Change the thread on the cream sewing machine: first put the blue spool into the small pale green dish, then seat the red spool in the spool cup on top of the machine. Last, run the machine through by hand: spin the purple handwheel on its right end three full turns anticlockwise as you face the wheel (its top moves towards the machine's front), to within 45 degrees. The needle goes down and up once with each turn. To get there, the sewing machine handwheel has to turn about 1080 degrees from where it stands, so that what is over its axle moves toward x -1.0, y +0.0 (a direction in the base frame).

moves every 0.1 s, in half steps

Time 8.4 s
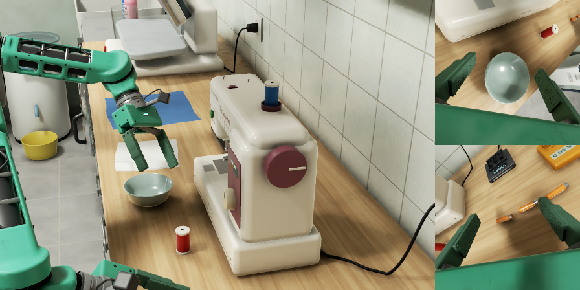C526 R489652415584551521508526404104e399580480 L468654544542571443449466421104e353578563

R500500500500500500460
R499486508495506496460 L496494516506496500500
R501462520490516487460 L487482542515492500500
R499442536486522481500 L478472571525486501500
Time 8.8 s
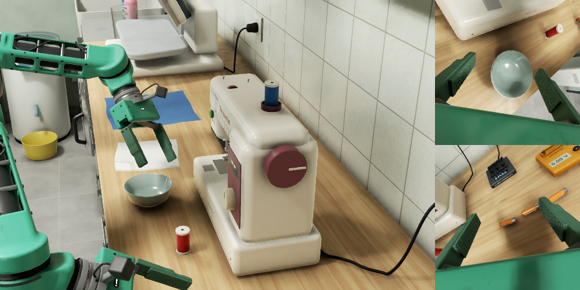C526 R489647418587547513502521402104e396577485 L466651549544574449452471417104e351576562

R498428547480524479500 L472466586529484503500
R500416554478522480500e404440563 L473462595533482503500e478480480
R501410563475516481500 L472462601534482501500
R506410567474506483500 L473464599534480501500
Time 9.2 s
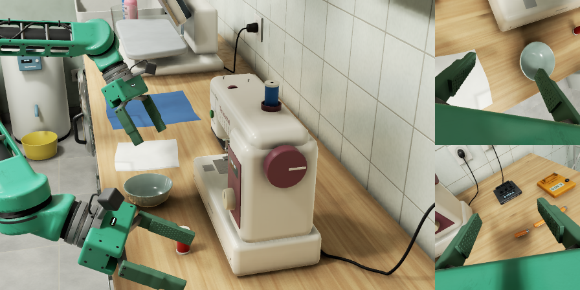C526 R489630430593536494491506401093e377566496 L460644569548584473464491407104e344571556

R509412568475498488460 L475466595534480501500
R515418571477492488467 L479468591533482503500
R516422573478488491500 L481470589533482503500
R517430576481486494500e441484416 L483472586532482502500e488520482
